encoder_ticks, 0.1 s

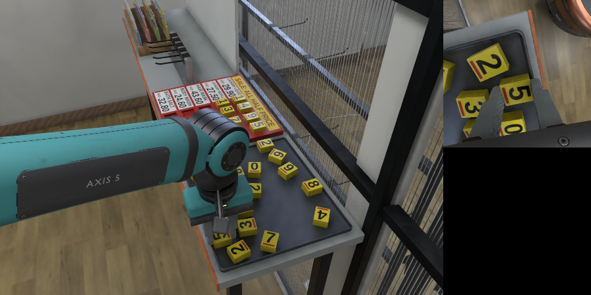R joints -42 -9 121 0 68 -66, 419 323 26, 0 0 -100, -95 -31 0, 33. Camera 449 -105 606, -3 76 -65, 100 1 -4
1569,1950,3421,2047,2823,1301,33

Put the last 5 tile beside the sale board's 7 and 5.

1569,1947,3411,2047,2835,1301,23
